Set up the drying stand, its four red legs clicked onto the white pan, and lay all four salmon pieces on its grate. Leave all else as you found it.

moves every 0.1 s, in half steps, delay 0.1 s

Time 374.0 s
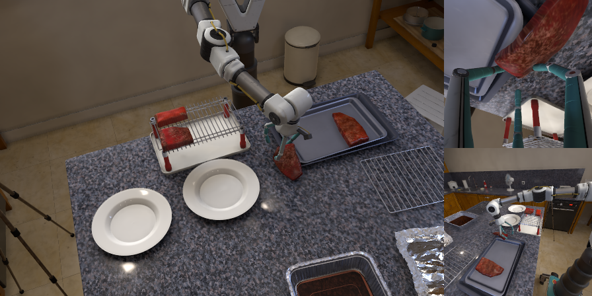C548 R530813527484596524407493464068t500465698i535523699m462522700e481727570

Rt500479503i521498502
Rt500477503
Rt500475503i520498502
Rt500474503
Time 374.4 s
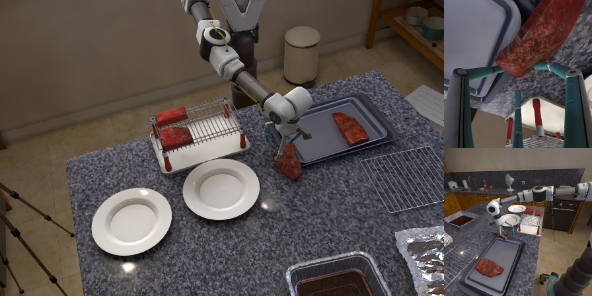C548 R530813527484596523406492466070t500465698i538523700m461522700e481727570

Rt500474502
Rt500476501i521499502
Rt500476501
Rt500475500
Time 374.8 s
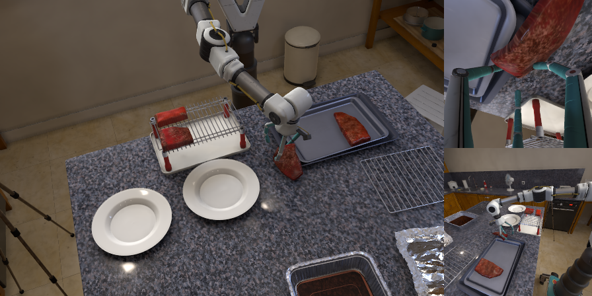C548 R530814527484596523406492467073t500459699i538521699m461522700e480727570

Rt500475500i521500502
R511536509506502500500t500473499i524502501m498501499
R509536512505506490500t500474500i525503501
R509534514505510484500t500474500i526504501m497502500
